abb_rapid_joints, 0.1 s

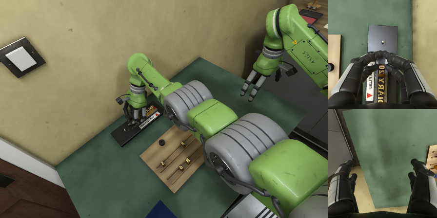R joints -2 -39 92 64 107 163 19, 421 -184 129, 0 0 -100, 0 100 0, 126, tips 18 -74 147, 18 74 147, -18 74 147, -18 -74 147. L joints -4 60 3 20 119 108 -22, 680 269 49, -5 45 -89, 99 12 0, 0, tips 18 5 145, 18 -5 145, -18 -15 146, -18 13 146. Torso joints 737. Base. Camera 170 338 703, 56 -25 -79, -57 -81 -16
T_ROB_R: MoveAbsJ [-2.3,-38.6,92.1,64.4,106.8,162.9,19.1], vmax, fine, tool0;
T_ROB_R: g_MoveTo 126.1;
T_ROB_R: Set_thumb [18.4,-73.8,146.7];
T_ROB_R: Set_index [18.4,73.7,146.7];
T_ROB_R: Set_middle [-18.4,73.7,146.7];
T_ROB_R: Set_ring [-18.4,-73.7,146.7];
T_ROB_L: MoveAbsJ [-4.0,59.9,3.2,20.4,118.9,107.7,-21.8], vmax, fine, tool0;
T_ROB_L: g_MoveTo 0.0;
T_ROB_L: Set_thumb [18.4,5.2,145.4];
T_ROB_L: Set_index [18.4,-5.5,145.4];
T_ROB_L: Set_middle [-18.4,-14.5,145.8];
T_ROB_L: Set_ring [-18.4,12.9,146.2];
Set_torso [737.5];
Set_base [0.0,0.0,0.0];

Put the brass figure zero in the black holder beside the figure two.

T_ROB_R: MoveAbsJ [-2.3,-38.6,92.1,64.3,106.8,162.9,19.1], vmax, fine, tool0;
T_ROB_L: MoveAbsJ [-4.2,60.4,2.6,20.3,119.2,107.4,-21.3], vmax, fine, tool0;
T_ROB_L: Set_thumb [18.4,-5.0,140.0];
T_ROB_L: Set_index [18.4,10.3,137.1];
T_ROB_L: Set_middle [-18.4,4.0,138.1];
T_ROB_L: Set_ring [-18.4,-6.8,137.4];
